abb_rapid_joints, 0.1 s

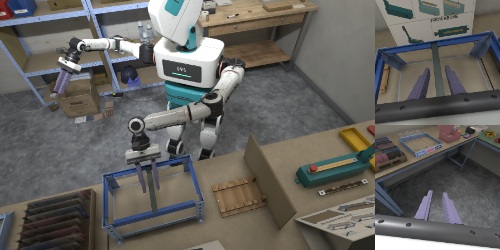R joints 114 119 -89 116 -99 66 10, 391 -607 1106, 75 -18 -64, -24 -97 0, 28. L joints 97 0 -99 57 -119 89 94, 674 75 1018, 52 37 -77, 58 -82 0, 42. Torso joints 372. Base. Camera 973 380 1835, -60 -27 -75, -37 93 -4
T_ROB_R: MoveAbsJ [114.4,119.0,-88.6,115.7,-99.5,66.0,9.8], vmax, fine, tool0;
T_ROB_R: g_MoveTo 27.9;
T_ROB_L: MoveAbsJ [97.0,-0.4,-98.7,57.2,-119.3,88.6,93.8], vmax, fine, tool0;
T_ROB_L: g_MoveTo 42.3;
Set_torso [372.4];
Set_base [0.0,0.0,0.0];

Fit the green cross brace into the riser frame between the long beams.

T_ROB_L: MoveAbsJ [97.1,-0.3,-98.7,57.3,-119.3,88.6,93.9], vmax, fine, tool0;
T_ROB_L: g_MoveTo 46.0;
